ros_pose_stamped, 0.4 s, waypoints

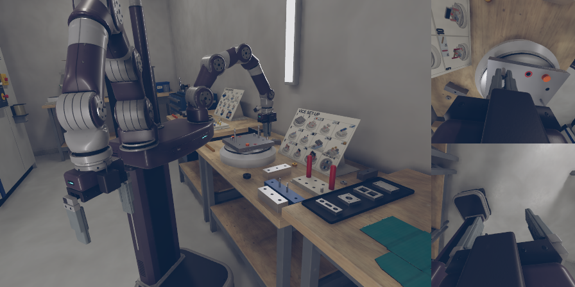R 269 -479 255, 0 0 -100, 0 -100 0, 94. L 255 553 157, 1 -1 -100, -61 -79 0, 11. Base. Camera 685 -720 537, -50 81 -30, 86 50 -6
right_pose: {position: {x: 0.2692, y: -0.4790, z: 0.2548}, orientation: {x: -1.000, y: 0.000, z: 0.001, w: 0.001}}
right_gripper: {position: 0.0940}
left_pose: {position: {x: 0.2549, y: 0.5525, z: 0.1571}, orientation: {x: 0.947, y: -0.321, z: 0.006, w: 0.001}}
left_gripper: {position: 0.0106}
base: {forward: 0.0000, left: 0.0000, turn_left: 0.000}

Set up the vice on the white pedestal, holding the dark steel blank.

right_pose: {position: {x: 0.2693, y: -0.4791, z: 0.2547}, orientation: {x: -1.000, y: 0.000, z: 0.000, w: 0.001}}
left_pose: {position: {x: 0.2176, y: 0.5887, z: 0.1471}, orientation: {x: 0.947, y: -0.321, z: 0.002, w: -0.002}}
left_gripper: {position: 0.0000}
base: {forward: 0.0000, left: -0.0001, turn_left: -0.001}
